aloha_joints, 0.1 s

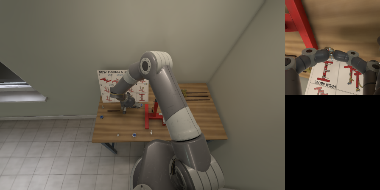R joints -31 63 26 96 -79 60 -9, 460 342 78, 18 -31 -93, 3 95 -31, 7, tips 0 -18 158, 30 98 175, 0 12 161, -30 98 175. Torso joints 975. Base. Camera 8 172 981, 54 12 -83, 22 -98 0
[-0.535, 1.102, 0.453, 1.678, -1.371, 1.042, -0.153, 0.04, 0.000, -0.018, 0.158, 0.030, 0.098, 0.175, 0.000, 0.012, 0.161, -0.030, 0.098, 0.175, 0.975, 0.000, 0.000, 0.000]

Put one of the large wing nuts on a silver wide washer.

[-0.717, 1.110, 0.333, 1.613, -1.392, 1.341, 0.037, 0.00, 0.000, -0.013, 0.155, 0.030, 0.094, 0.176, 0.000, 0.003, 0.156, -0.030, 0.094, 0.177, 0.975, 0.000, 0.000, 0.000]
